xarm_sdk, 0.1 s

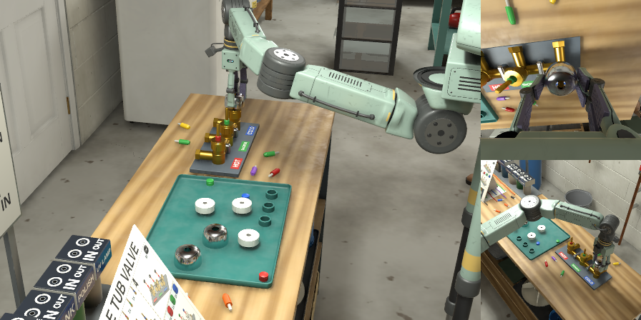R 785 -253 116, 0 0 -100, 1 -100 0, 56. Camera 205 1430 869, 28 -84 -47, -95 -32 1
arm.set_servo_cartesian([785.5, -253.5, 116.1, -179.7, 0.0, 0.6])
arm.set_gripper_position(397)

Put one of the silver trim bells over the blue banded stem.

arm.set_servo_cartesian([785.5, -253.5, 93.1, -179.9, 0.0, 0.6])
arm.set_gripper_position(337)
